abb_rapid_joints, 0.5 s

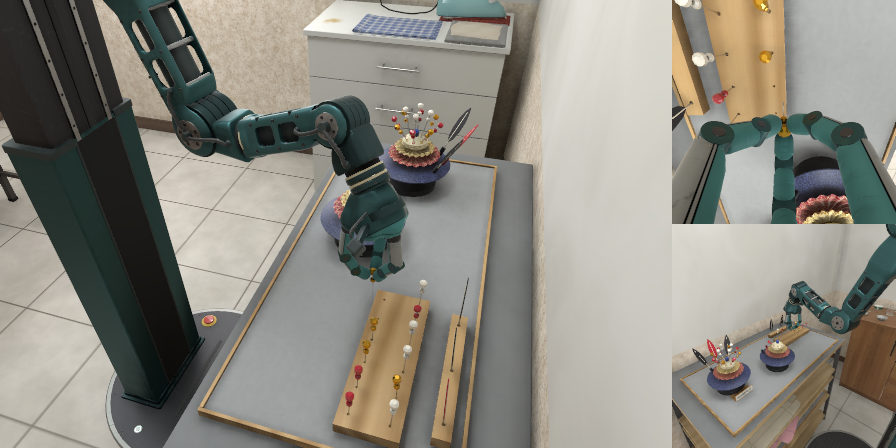R joints 12 16 96 -13 -73 -161, 520 -123 125, 2 -2 -100, -85 53 -3, 7, tips 0 -12 151, 11 6 152, -10 6 152. Torso joints 792. Base. Camera 638 -674 675, -24 74 -63, 95 30 -1
MoveAbsJ [12.3,15.9,96.3,-13.5,-72.7,-161.1], vmax, fine, tool0;
g_MoveTo 7.0;
Set_thumb [0.0,-11.5,151.1];
Set_index [10.5,6.1,151.5];
Set_middle [-10.1,5.8,151.9];
Set_torso [791.8];
Set_base [0.0,0.0,0.0];

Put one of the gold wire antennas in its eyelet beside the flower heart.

MoveAbsJ [-11.7,8.4,113.9,-35.7,-88.5,-154.0], vmax, fine, tool0;
g_MoveTo 0.0;
Set_thumb [0.0,-2.7,146.5];
Set_index [-1.4,-0.9,144.6];
Set_middle [2.9,-1.6,143.9];
Set_base [-0.1,0.0,0.0];
